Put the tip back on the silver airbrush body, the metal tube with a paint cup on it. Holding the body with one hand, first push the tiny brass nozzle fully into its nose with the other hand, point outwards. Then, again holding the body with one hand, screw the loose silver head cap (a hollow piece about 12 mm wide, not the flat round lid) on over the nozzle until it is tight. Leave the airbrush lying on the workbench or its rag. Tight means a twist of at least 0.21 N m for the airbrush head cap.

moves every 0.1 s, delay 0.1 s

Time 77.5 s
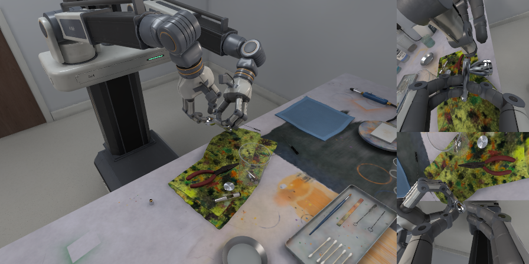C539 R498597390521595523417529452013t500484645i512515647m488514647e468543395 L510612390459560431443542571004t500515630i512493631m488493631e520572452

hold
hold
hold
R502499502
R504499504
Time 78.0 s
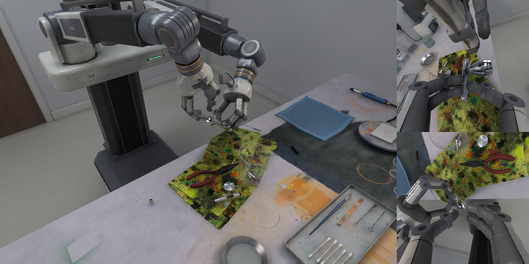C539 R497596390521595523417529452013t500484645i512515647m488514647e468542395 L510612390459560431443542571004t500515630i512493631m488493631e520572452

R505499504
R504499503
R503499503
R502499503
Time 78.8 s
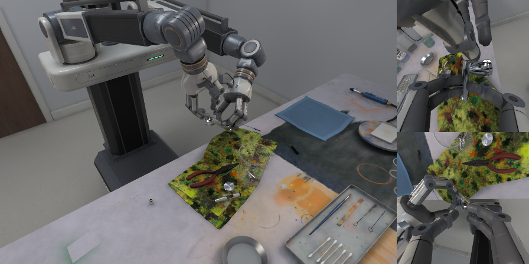C539 R500596392521595523417529452013t500484645i512515647m488514647e471542397 L510612390459560431443542571004t500515630i512493631m488493631e520572452

hold
hold
R501500502
Ri500499500
R502501502
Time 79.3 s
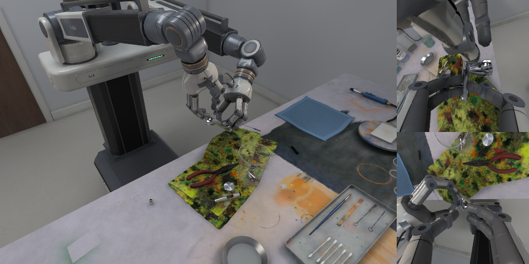C539 R500596392521595523417529452013t500484645i512515647m488514647e471542397 L511612390459560431443542571004t500515630i512493631m488493631e520573453

R502501502
R502502502i500498500
R502502502
Ri500497500
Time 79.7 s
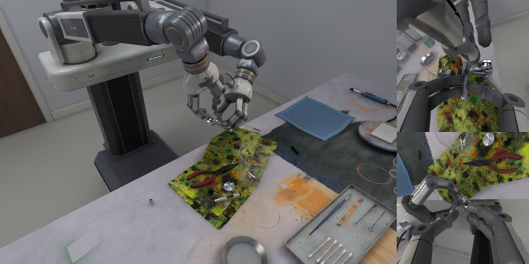C539 R501596393520595523417529452014t500484645i512516647m488514647e471542397 L511612390460560431443542571004t500515630i512493631m488493631e520573453

hold
hold
R502502502i500496500
R503502502
R503503502
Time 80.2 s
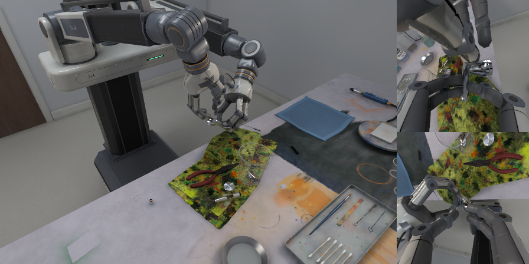C539 R501596393520595522417529452014t500484645i512516647m488514647e472542397 L511612391460561431443542571004t500515630i512493631m488493631e520573453

R503503502
Ri500495500
hold
Ri500494500
hold
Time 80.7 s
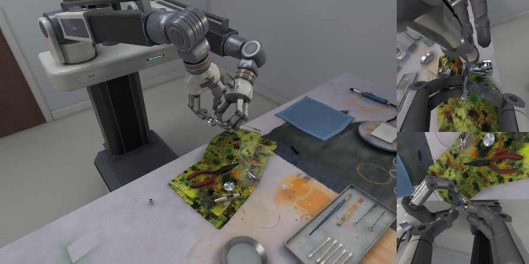C539 R501597393520595522417529452014t500484645i512516647m488514647e472542397 L511612391460561431443542571004t500515630i512493631m488493631e520573453

hold
R500501502
R498499501i500494499
R496497500
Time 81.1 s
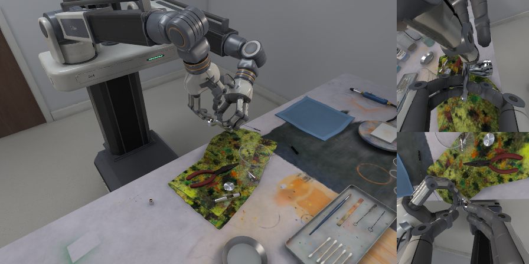C539 R501597393520595522417529452013t500484645i512515647m488514647e472542398 L511612391460561431443542571004t500515630i512493631m488493631e520573453

R495496499
R492493499
R488488498
R484484497i500500499
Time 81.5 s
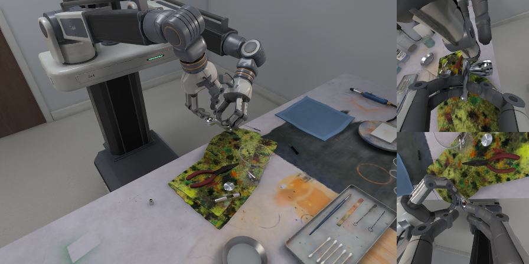C539 R499595392521595523417529452012t500484645i512511647m488514647e470541397 L510611390459560431443542571004t500515630i512493631m488493631e520572452

R483483497i500503500
R488488498i500504500
hold
hold
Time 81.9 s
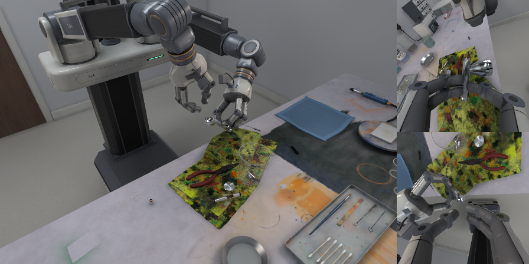C539 R493590391521595523417530452012t500484645i512512646m488514647e465537396 L510611390459560431443542571004t500515630i512493631m488493631e520572452

hold
R495501497499497501500t500496500i500505500m500505500
R491504491497493501500
R486507484496488501500
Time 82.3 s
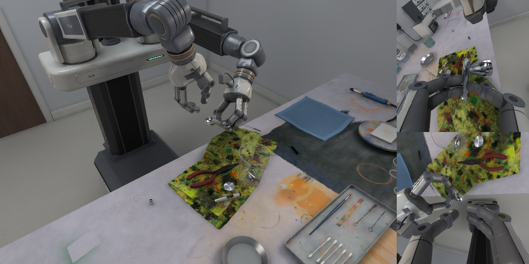C539 R493590390520595523418529450014t500483645i512515646m488515647e465537395 L510612390459560431443542571004t500515630i512493631m488493631e520572452

R482509480495485501500
R480511478494483501500
R481511478493483501500
R481511478493483502500
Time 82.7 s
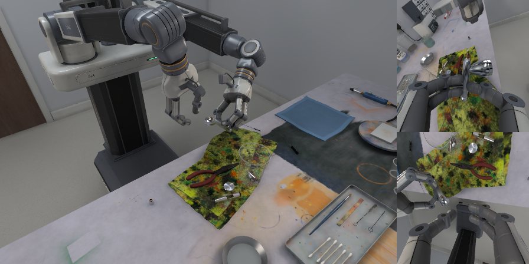C539 R487593383515597520427525436021t500480645i512518646m488519647e462539390 L510612390459560431443542571004t500515630i512493631m488493631e520572452

R480510478493483502500
R480511478494483502500
R480511478494483501500
R481511478494483501500
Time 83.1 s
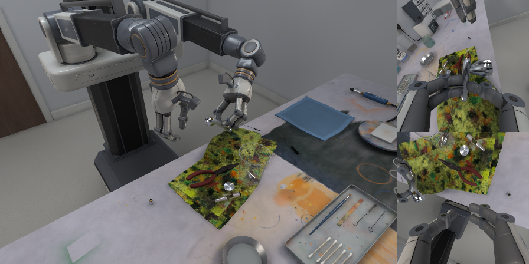C539 R478599372508599513448515416022t500480645i512519646m488519647e459543384 L510612390459560431443542571004t500515630i512493631m488493631e520572452

R481510478493483502500
R481510478493483502500
R480511478494483501500
R480515477494483501500
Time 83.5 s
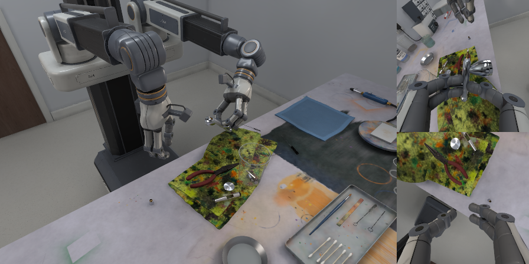C539 R470604362503600506470506405022t500480645i512519646m488519647e455547380 L510612390459560431443542571004t500515630i512493631m488493631e520572452

R479519475494485501500
R481528476495489501500
R484536477497494501500
R488534482
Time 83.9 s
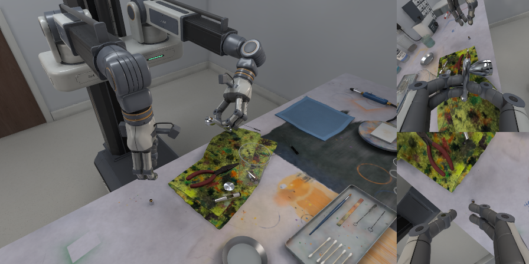C539 R462613352501600499491499400022t500480645i512519646m488519647e449554374 L510612390459560431443542571004t500515630i512493631m488493631e520572452

R492525487
R496513494
hold
hold
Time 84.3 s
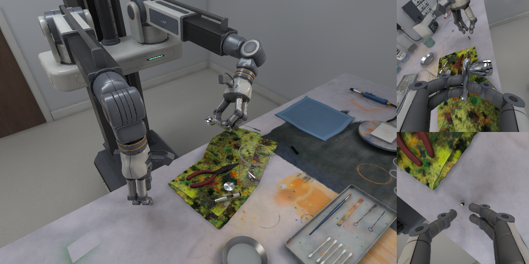C539 R459624345501600498493498400022t500480645i512519646m488519647e447564369 L510612390459560431443542571004t500515630i512493631m488493631e520572452

hold
hold
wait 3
R500505501
R501513501
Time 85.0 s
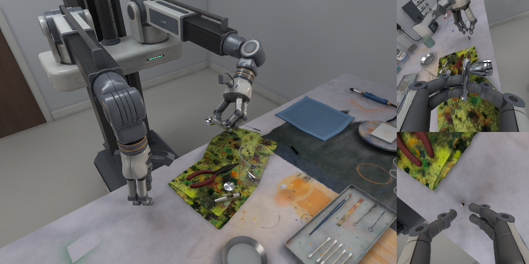C539 R459625345501600498493498400022t500480645i512519646m488519647e447564369 L510612390459560431443542571004t500515630i512493631m488493631e520572452

R501515501
R500512501
R500506501
hold
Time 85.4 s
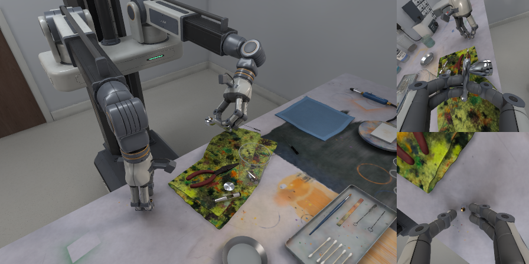C539 R459631346501600498493498400022t500480645i512519646m488519647e447569369 L510612390459560431443542571004t500515630i512493631m488493631e520572452

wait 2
R499499500t500504500i500496500m500495500
R499500499
Rt500504500m500495500
Rt500504500i500496500m500495500 Lt500482489i500518485m500516489
